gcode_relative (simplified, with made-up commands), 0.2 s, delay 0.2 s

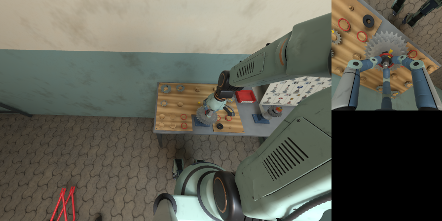R 335 -25 940, 0 -1 -100, -10 99 -1, 27, tips 0 -22 146, 19 11 146, -19 10 146. Base. Camera 36 212 1507, 46 2 -89, 4 -100 0

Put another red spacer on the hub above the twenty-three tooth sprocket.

G91 G1 X0.0 Y0.0 Z0.0 A0.0 B0.0 C0.0 S43.3
M100 (thumb) 0.0 -5.3 0.8
M100 (index) 4.2 2.9 1.0
M100 (middle) -5.0 3.1 0.9
